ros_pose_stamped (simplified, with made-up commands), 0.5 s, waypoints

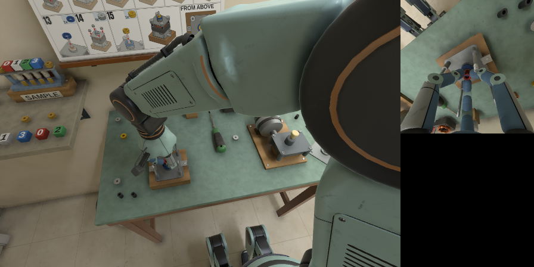R 328 245 78, -1 -6 -100, 87 49 -3, 12, tips 0 -14 147, 12 7 146, -12 7 146. Base. Camera 54 195 571, 57 -12 -81, -20 -98 0
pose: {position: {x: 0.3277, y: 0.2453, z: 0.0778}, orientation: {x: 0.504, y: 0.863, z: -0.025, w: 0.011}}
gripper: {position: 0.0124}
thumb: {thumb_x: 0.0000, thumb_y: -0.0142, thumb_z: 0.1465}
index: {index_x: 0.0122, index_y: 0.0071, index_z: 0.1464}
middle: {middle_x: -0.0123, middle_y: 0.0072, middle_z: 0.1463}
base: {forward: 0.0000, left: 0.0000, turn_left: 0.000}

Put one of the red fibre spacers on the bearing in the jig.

pose: {position: {x: 0.3282, y: 0.2449, z: 0.0681}, orientation: {x: 0.504, y: 0.863, z: -0.026, w: 0.011}}
gripper: {position: 0.0000}
thumb: {thumb_x: 0.0000, thumb_y: -0.0122, thumb_z: 0.1465}
index: {index_x: 0.0082, index_y: 0.0061, index_z: 0.1454}
middle: {middle_x: -0.0098, middle_y: 0.0055, middle_z: 0.1450}
